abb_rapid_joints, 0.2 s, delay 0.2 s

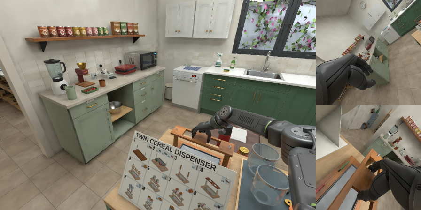R joints 85 71 -102 60 129 -49 -58, 551 -518 164, 2 -1 -100, 86 50 1, 61, tips 13 4 105, 20 78 106, 5 78 105, -9 36 47, -18 35 43. L joints 115 73 -92 96 102 -52 -9, 572 329 455, 36 -11 -93, -79 50 -36, 16, tips 13 -25 105, 20 -53 105, 5 -54 106, -8 -34 55, -18 -33 50. Torso joints 851. Base. Head -28 27. Camera 135 -43 670, 79 -41 -46, -47 -88 0
T_ROB_R: MoveAbsJ [85.3,70.7,-102.3,59.7,129.4,-49.0,-58.2], vmax, fine, tool0;
T_ROB_R: g_MoveTo 61.4;
T_ROB_R: Set_thumb [12.7,3.9,104.7];
T_ROB_R: Set_index [20.2,77.9,105.6];
T_ROB_R: Set_middle [5.4,78.0,105.4];
T_ROB_R: Set_ring [-8.9,36.2,46.7];
T_ROB_R: Set_little [-18.4,34.8,42.5];
T_ROB_L: MoveAbsJ [115.0,72.9,-92.5,96.0,102.3,-51.9,-8.8], vmax, fine, tool0;
T_ROB_L: g_MoveTo 16.2;
T_ROB_L: Set_thumb [12.9,-24.7,104.6];
T_ROB_L: Set_index [19.7,-53.2,105.3];
T_ROB_L: Set_middle [5.3,-53.8,105.6];
T_ROB_L: Set_ring [-7.9,-34.0,55.3];
T_ROB_L: Set_little [-17.7,-33.0,50.1];
Set_torso [850.9];
Set_base [0.0,0.0,0.0];
Set_head [-27.8,27.3];

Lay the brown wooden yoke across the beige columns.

T_ROB_R: MoveAbsJ [85.3,70.7,-102.4,59.8,129.2,-48.9,-58.0], vmax, fine, tool0;
T_ROB_R: g_MoveTo 68.4;
T_ROB_R: Set_thumb [13.4,0.4,103.5];
T_ROB_R: Set_index [20.3,81.6,105.5];
T_ROB_R: Set_middle [5.5,82.4,105.4];
T_ROB_R: Set_ring [-9.1,36.4,46.6];
T_ROB_R: Set_little [-18.1,34.8,42.5];
T_ROB_L: g_MoveTo 16.7;
T_ROB_L: Set_thumb [12.9,-24.5,104.6];
T_ROB_L: Set_index [20.2,-52.9,105.3];
T_ROB_L: Set_middle [5.2,-53.5,105.5];
T_ROB_L: Set_ring [-7.9,-34.0,55.4];
T_ROB_L: Set_little [-17.5,-33.1,50.2];
Set_base [0.1,-0.1,0.0];
